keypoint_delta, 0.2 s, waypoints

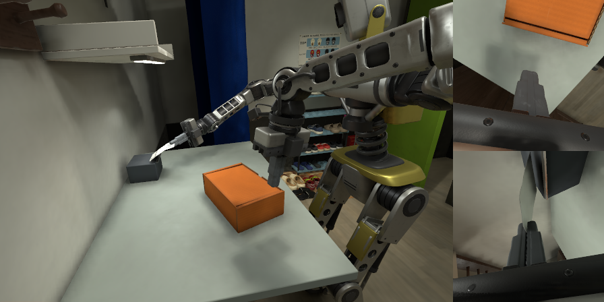R -231 283 840, -70 21 -68, 25 97 4, 0. L 90 251 443, -16 99 1, 87 14 47, 0. Base. Camera 412, -2 36 93, 100 7 0

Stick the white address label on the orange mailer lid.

R543490480510505492507496492 L500500500504500502496499498 B500500500
